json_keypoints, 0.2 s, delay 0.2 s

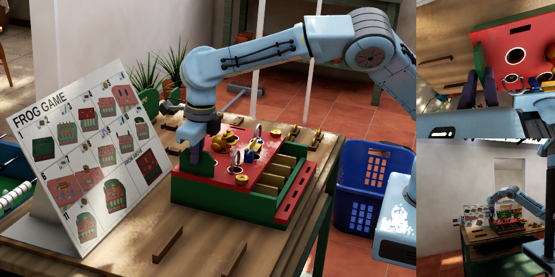R 571 321 139, 0 0 -100, -1 -100 0, 15. Camera 147 1438 730, 31 -85 -42, -93 -36 5
{"arm": {"points": [571.0, 321.0, 259.5, 571.4, 338.5, 139.5, 571.0, 303.5, 139.5]}}

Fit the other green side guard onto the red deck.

{"arm": {"points": [573.9, 315.0, 301.6, 574.9, 339.7, 181.7, 573.5, 290.7, 181.6]}}
